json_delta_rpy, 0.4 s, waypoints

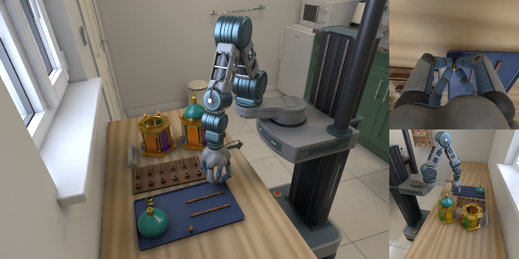R 424 109 35, 0 0 -100, 68 73 0, 17, tips 0 -18 156, 18 0 156, 0 17 156, -18 0 156. Base. Camera 664 800 730, -20 -82 -54, -96 28 -7

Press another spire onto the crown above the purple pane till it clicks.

{"arm": {"position": {"x": 0.6, "y": 0.1, "z": -0.6}, "rotation": {"roll": 0.1, "pitch": -0.1, "yaw": 0.0}, "thumb": {"thumb_x": 0.0, "thumb_y": 1.4, "thumb_z": -0.6}, "index": {"index_x": -2.2, "index_y": 0.0, "index_z": -0.6}, "middle": {"middle_x": 0.0, "middle_y": -2.6, "middle_z": -0.7}, "ring": {"ring_x": 2.2, "ring_y": 0.0, "ring_z": -0.6}}}
